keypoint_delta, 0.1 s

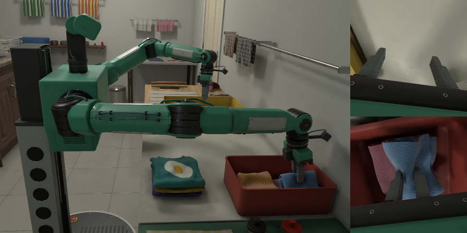R 443 525 874, 20 98 1, 10 -1 -100, 19. L 170 425 1458, -2 99 -14, -24 -14 -96, 80. Base. Camera 610, 1 34 94, 100 -3 0

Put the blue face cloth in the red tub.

R498497507496499538503501472 L500500500500500500500500500 B500500500
